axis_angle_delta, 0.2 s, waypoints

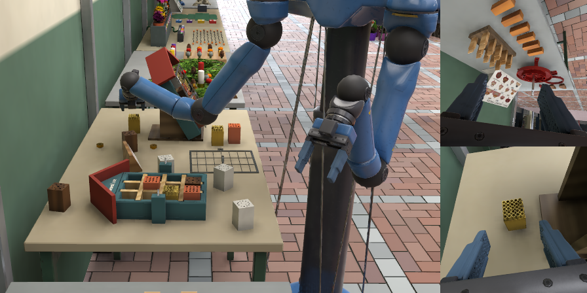R -46 -832 141, -62 -43 -66, -58 82 1, 71. L 555 132 303, 69 -12 -71, 17 99 0, 72. Base. Camera 1655 456 797, -83 -43 -36, -47 88 2

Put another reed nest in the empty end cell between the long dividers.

right position: -4.5 -3.3 -0.4; rotation: -0.72 -0.20 0.67 0.4
left position: 0.0 0.0 0.0; rotation: 0.71 0.23 0.67 0.2
base: 0.0 0.0 0.0
